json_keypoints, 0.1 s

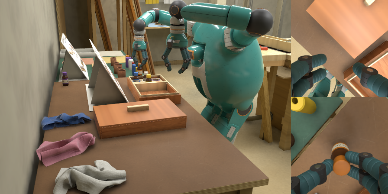R 409 -251 95, 0 -1 -100, -72 69 -1, 14, tips 0 -15 146, 12 16 147, -12 16 147. L 386 339 211, 1 -1 -100, 72 -70 1, 37, tips 0 28 146, 12 -26 147, -12 -26 147. Base. Camera 779 1414 502, -22 -91 -34, -97 24 0
{"right": {"points": [408.2, -249.9, 215.3, 420.9, -262.5, 95.4, 396.2, -238.9, 95.2], "thumb": [0.0, -15.4, 145.6], "index": [11.5, 15.5, 146.5], "middle": [-11.5, 16.4, 147.1]}, "left": {"points": [384.9, 339.6, 331.4, 405.9, 319.0, 211.7, 365.4, 358.4, 211.1], "thumb": [0.0, 27.5, 145.9], "index": [11.5, -26.1, 146.6], "middle": [-11.5, -26.2, 146.6]}, "base": [0.0, 0.0, 0.000]}

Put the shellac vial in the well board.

{"right": {"points": [407.0, -249.7, 247.6, 414.6, -257.4, 127.7, 400.1, -243.6, 127.5], "thumb": [0.0, -3.1, 140.9], "index": [11.5, 7.7, 143.6], "middle": [-11.5, 4.9, 142.6]}, "left": {"points": [384.7, 339.7, 331.4, 405.9, 318.9, 211.7, 365.1, 358.6, 211.1], "index": [11.5, -26.4, 146.5], "middle": [-11.5, -26.4, 146.5]}}
